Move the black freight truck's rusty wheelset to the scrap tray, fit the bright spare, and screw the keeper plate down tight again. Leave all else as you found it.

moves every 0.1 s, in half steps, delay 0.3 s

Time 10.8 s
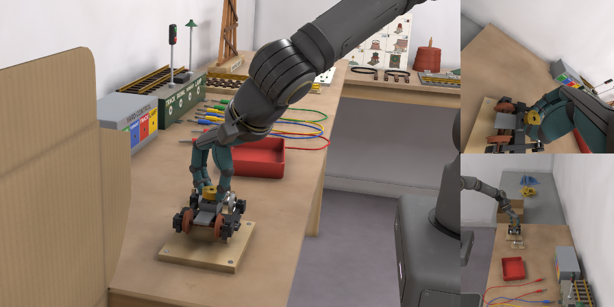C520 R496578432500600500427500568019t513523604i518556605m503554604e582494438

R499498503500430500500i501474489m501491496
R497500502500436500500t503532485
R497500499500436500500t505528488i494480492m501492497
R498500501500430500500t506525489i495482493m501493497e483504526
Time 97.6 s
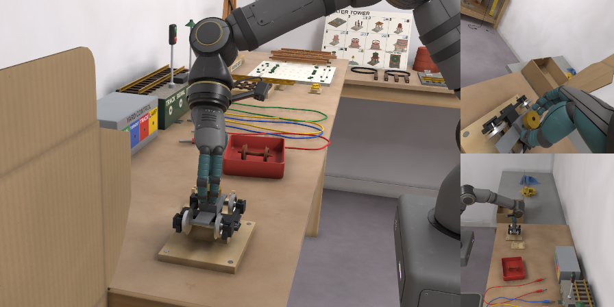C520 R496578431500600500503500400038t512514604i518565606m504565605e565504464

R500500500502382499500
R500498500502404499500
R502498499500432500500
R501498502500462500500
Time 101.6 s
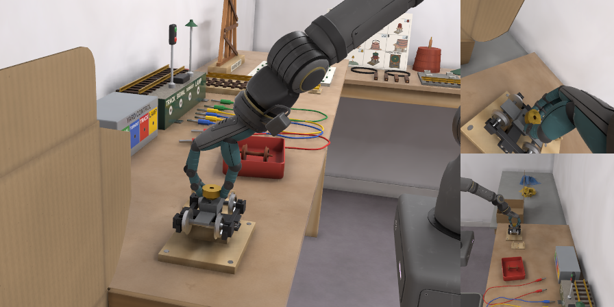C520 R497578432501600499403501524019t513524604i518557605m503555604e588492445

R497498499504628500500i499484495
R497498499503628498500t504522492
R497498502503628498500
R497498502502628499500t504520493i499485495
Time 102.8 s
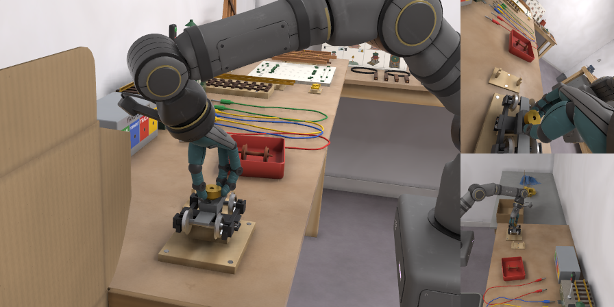C520 R496578431499600500577501563019t513523604i517556605m503554604e553515431

R499498503500502500500
Rt503519494i499486496
Rt503518495i499487496
Rt503517495m501496498
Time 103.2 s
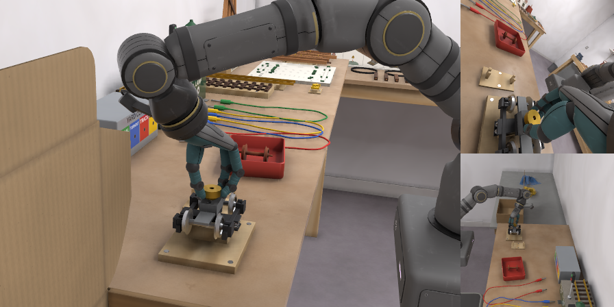C520 R496578431500600500584500554019t513523604i518556606m503554605e551518431

R499498503500498500500t502510497i499492498m500497499
R499498503500496500500t500502500i500499500m500499500
R499498503500488500500t500499500i500501500m500501500
R499500503500468500500t500499500i500501500m500502500
R499500503500444500500t500498500i500502500m500502500
R501500502500412500500t500498500i500502500m500502500
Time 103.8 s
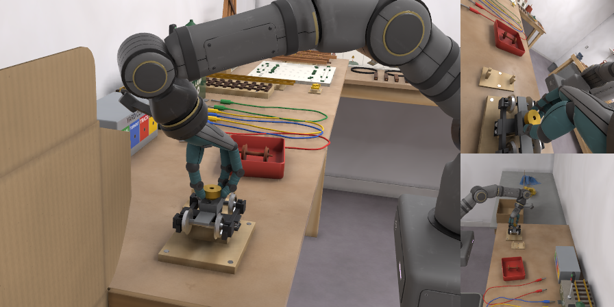C520 R496578431500600500584500554020t513523605i518557606m503555605e551518431

R501498502500390500500t500493500i500507500m500507500
R501498502500378500500t500493500m501509500
R503498501500374500500i500504500
R501498502500374500500m500503500
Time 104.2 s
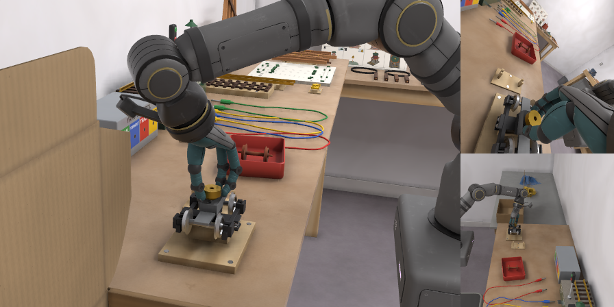C520 R496578431500600500565500576025t513521605i518559606m503557605e554514430

R502498499500374500500
R501498502500374500500m500499500
R501500502500374500500i500500499
R503500501500374500500
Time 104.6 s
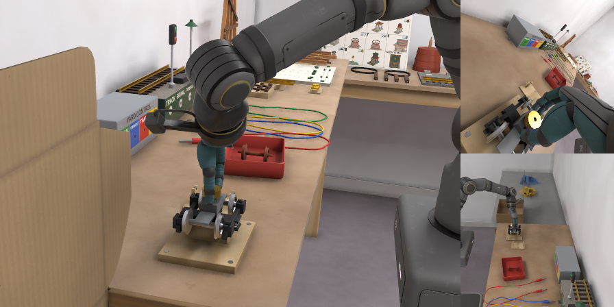C520 R496578432500600500506500600038t513515605i518565606m504566605e568502432

R503500501500378500500
R501498502500392500500
R501498502498404501500
R498498501498416501500
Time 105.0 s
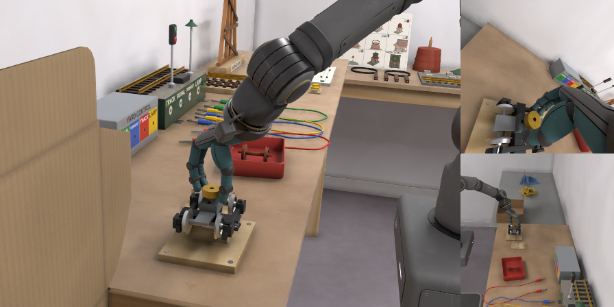C520 R496578431500600500428500570038t513514605i518565605m503565605e581494439

R499498503498424501500
R498498504501432502500
R498500504501434502500
R497500502500432500500e484504528
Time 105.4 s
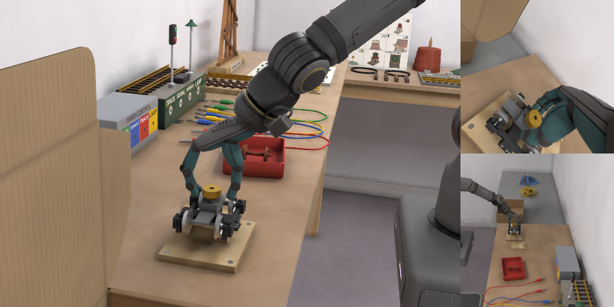C520 R497578431501600500401501516038t513514605i518565605m504565605e589491444

R497500502500424500500
R497496502498414501500
R497496499498402501500
R497496499498390501500
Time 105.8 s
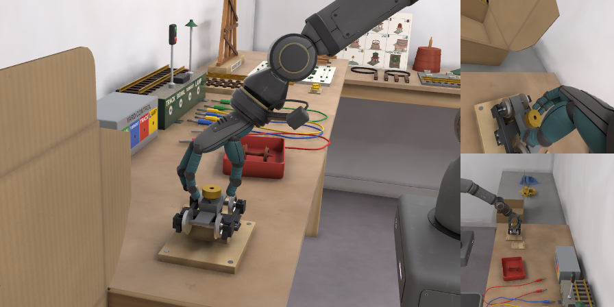C520 R497578432501600501402501481038t513514605i518565605m504565605e588492447

R498498501498380501500
R498500504498374501500
R499500503498372501500
R500502504500374500500
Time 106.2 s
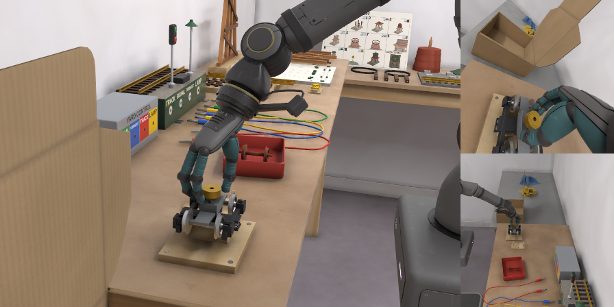C520 R496578431501600501431501428038t513514605i518565605m504565605e581494455

R500500504499374498500
R501500502501374497500
R501500502502374499500
R500500500500374500500
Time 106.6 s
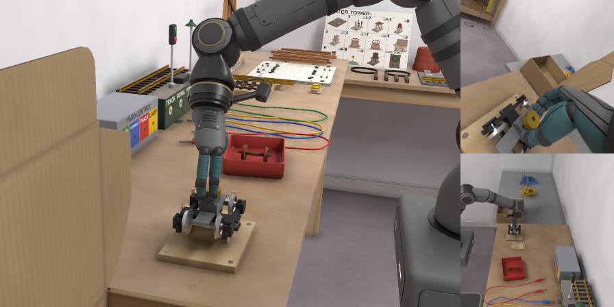C520 R496578431499600500500500400038t513514605i518565605m504565605e566503463

R500500500500386500500
R500498500502406499500
R500498500502436499500
R501498502502466499500
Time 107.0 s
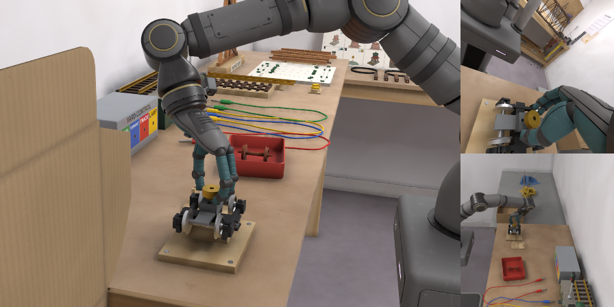C520 R496578432499600500569500428038t513514605i518565605m504565605e551517462

hold
hold
hold
Rt500503500i500498500m500497500
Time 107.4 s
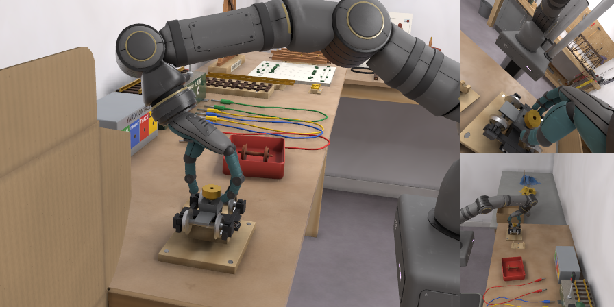C520 R496578431500600500594500465038t513514605i518565605m504565605e546523455

Rt500509500i500492500m500491500
Rt500503500i500496501m500497500
Rt501515497i499491499m500495499
R501498502500502500500t500502500i500499500m500498500
Rt500504500i500495500m500495500
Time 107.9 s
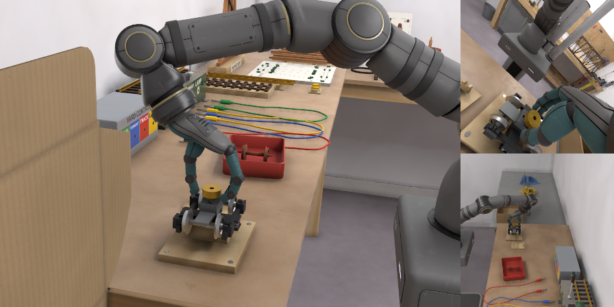C520 R496578432500600500594500466033t513516605i518563605m504562605e546524455

R500498500498506501500t499500500i500499500m500498500
R500498500498510501500t502522492i499485495m500494497
R500500500500528500500t505539479i499474488m500488494
R501498502500548500500t507543475i499471486m500486494
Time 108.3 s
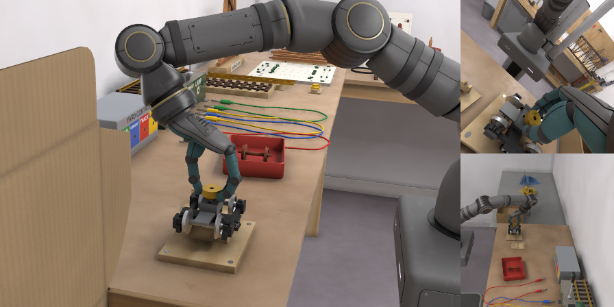C520 R496578432500600500594500466024t513522604i518558605m504558605e546523455

R500498500500578500500t506541476i499471486m501485494
R501498497498604501500t505538478i500472487m501486494
R502498499498620501500t503536481i499474489m501487495
R500498500500626500500t502532485i499478491m500489496
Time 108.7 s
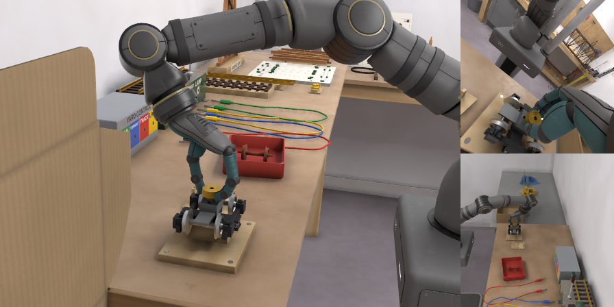C520 R496578432500600500588500453018t514525604i517556605m503556604e547522458

R499498498500626500500t500527488i499482493m501492497
R499498498500626500500t500522491i498486495m501494498
R500498500498626501500t500517494i495492497m501496498
R497498499498626501500t500514496i497493498m500497499
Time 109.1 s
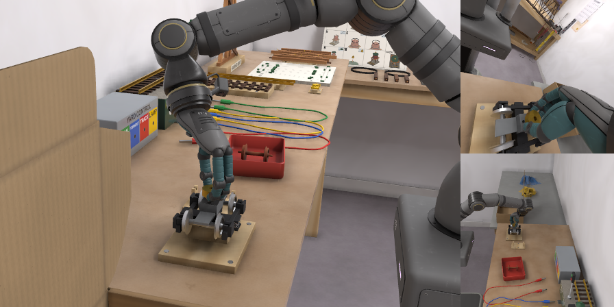C520 R496578432500600500540500408018t515525604i519555605m503555604e558511464

R498498501500626500500t500513496i498494498
R497500502500624500500t501517495i499491498m500496499
R497500502501614502500t502522492i499488496m501494498
R498500504501600502500t503527489i499484494m501492497
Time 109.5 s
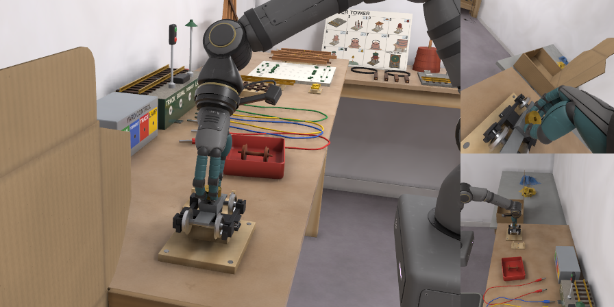C520 R497578431500600500466500406019t513523604i518555605m503556605e573499461

R498500504501590502500t503528489i499483494m501491497
R498498504500578500500
R498498504498570501500
R497498502498564501500
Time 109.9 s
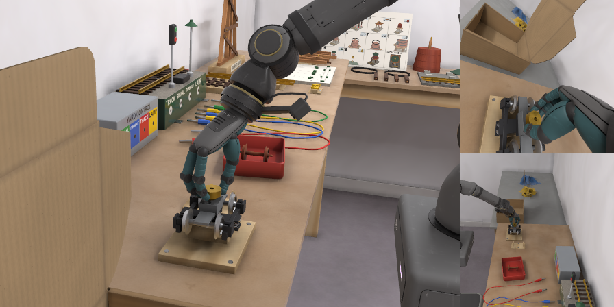C520 R497578431501600500413501450019t513524604i518555605m504556605e585493451

R498500501500564500500t502522492i498486495m500492497
R499500503500572500500t502520493i498487496
R498500504501582502500t502518494i498488497m500493498e486504476
R498498504501592502500t502517495i498489497m500494498
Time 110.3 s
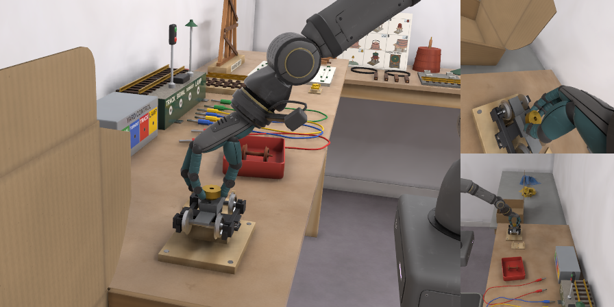C520 R497578431501600500401501487018t513525604i519555605m504556605e589492446

R498498504501606502500t501516495
R499500505501618502500t501515495i499490496
R499500505501624502500t501515495i499490497m501495498
R500500504500626500500
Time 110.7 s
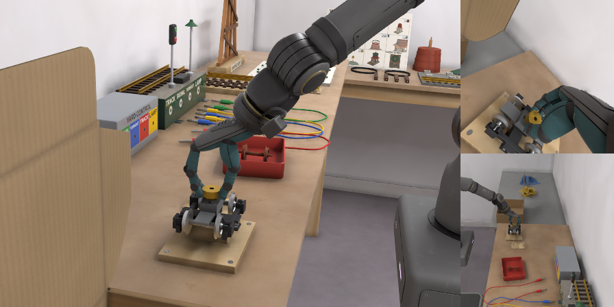C520 R496578431500600499407501537019t513524604i518556606m503556605e587492443

R500500504500628500500t502520493i499488496m501494498
R502500503499628498500t503525490i499485494m500493497
R501500502501626497500
R501500502501626497500t503526490m500492497
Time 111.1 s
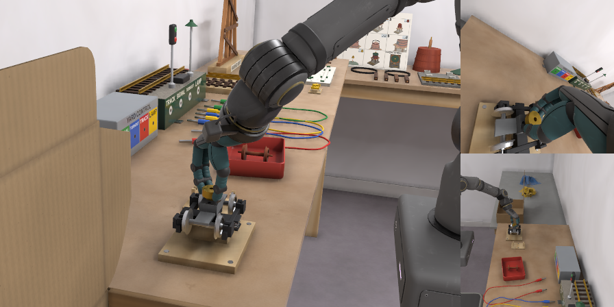C520 R496578431499600500454500589019t513523604i518555605m504556605e576497436

R503498501500626500500t503527489i499484494
R503498501500620500500m501491497
R503498501500600500500t502525489m501492497
R503498501499574498500t502524490i499485494
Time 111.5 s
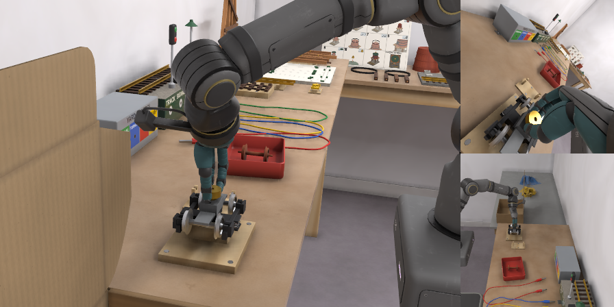C520 R496578431500600500520500598018t513524604i518555605m503556605e561507430

R503498501500542500500t502523491i499485495
hold
R502498499500504500500t502522491i498486495
Rt501522492m500493498
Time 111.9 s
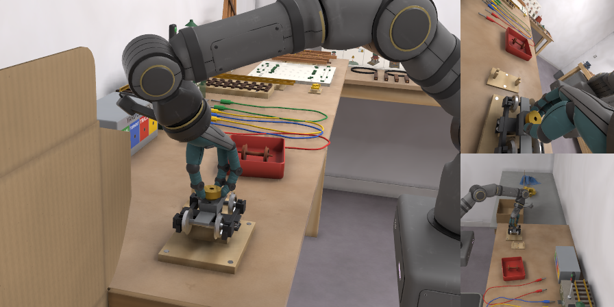C520 R496578432500600500580500560018t513525604i518555605m503556605e551517431

Rt501521493
Ri499486496
Rt501514496i500491498m501495499
R502498499498496501500t500503499i500498500m500499500
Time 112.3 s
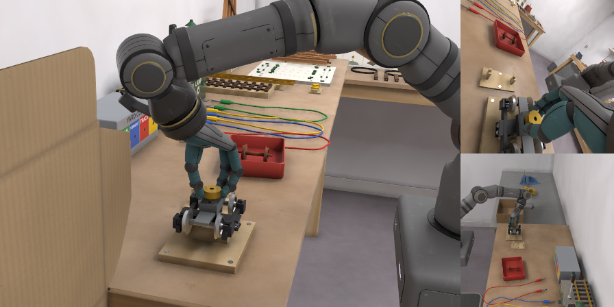C520 R496578432500600500585500553019t513524604i518555605m503556605e550519431

R502500499498488501500t500499500i500501500m500501500
R503500501500468500500t500499500m500501500
R503500501500444500500t500499499i499502499m500502499
R503498501500414500500t499498500i500502500m500503500
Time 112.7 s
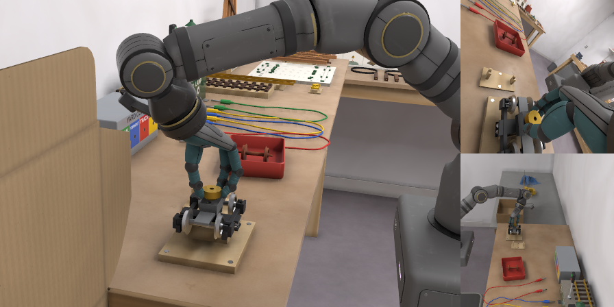C520 R496578432500600500585500553021t514523604i518556606m503557606e550519431

R501498502500390500500t498492500i500507500m500507500
R501498502500376500500t498491500i500508500
R501498502500374500500t499494500i500505500
R501498502500374500500i500501500
